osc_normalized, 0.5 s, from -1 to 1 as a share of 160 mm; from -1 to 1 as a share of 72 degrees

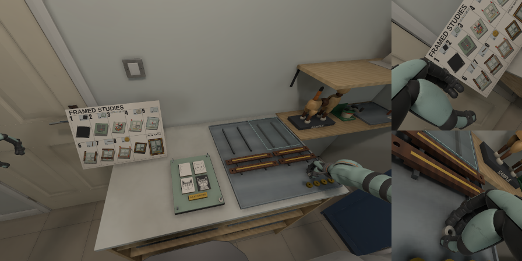R 341 -638 18, 0 0 -100, 86 -51 0, 13, tips 13 26 105, 21 51 106, 5 51 105. L 439 446 312, 0 0 -100, -97 25 0, 30, tips 12 -18 104, 17 -61 105, 4 -61 105. Base. Head -12 42. Camera 82 -17 667, 71 -15 -69, -20 -98 0

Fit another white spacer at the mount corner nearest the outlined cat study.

[-0.001, 0.001, 0.107, 0.000, 0.000, 0.000, 1.00, 0.000, 0.024, -0.011, -0.008, -0.002, -0.006, 0.000, -0.004, -0.006, 0.000, 0.000, 0.000, 0.000, 0.000, 0.000, 0.24, 0.000, 0.000, 0.000, 0.000, 0.000, 0.000, 0.000, 0.000, 0.000, 0.000, 0.000, 0.000, 0.000, 0.000]
